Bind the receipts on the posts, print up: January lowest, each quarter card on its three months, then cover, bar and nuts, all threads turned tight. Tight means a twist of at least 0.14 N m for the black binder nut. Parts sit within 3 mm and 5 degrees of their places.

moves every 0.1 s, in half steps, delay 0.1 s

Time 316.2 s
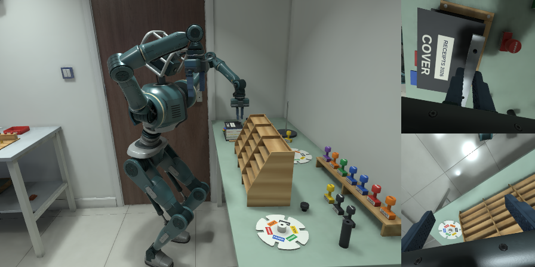C520 R497546501499600500533500594110e426518497 L558619649500600500600500501015e515527700

hold
hold
L501504502
L501512502500498500500
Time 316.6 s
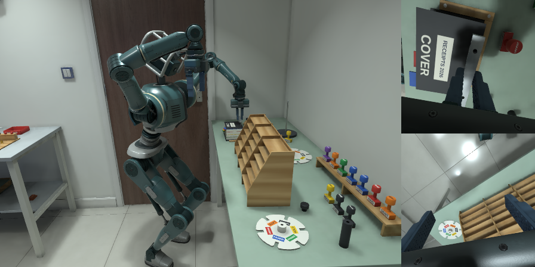C520 R497546501499600500533500594110e426518497 L558619649500600500600500501015e515528699

L501514502
L500512500
L500512500
L500510500
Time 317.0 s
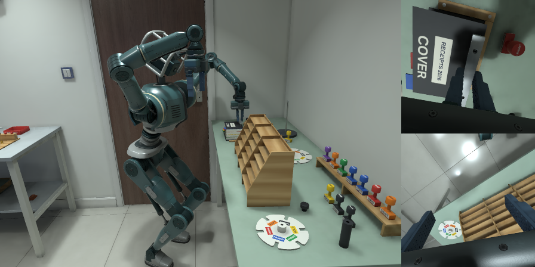C520 R497546501499600500533500594110e426518497 L558622649500600500600500502015e516528699

L500506500
hold
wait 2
L500502500500498500500
L500506500
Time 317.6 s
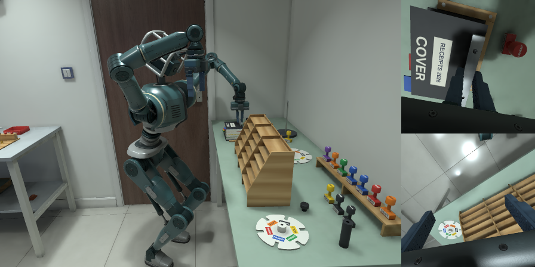C520 R497546501499600500533500594110e426518497 L558623649500600500600500502015e517529699

L500510500
L500514500
L500514500
L500510500
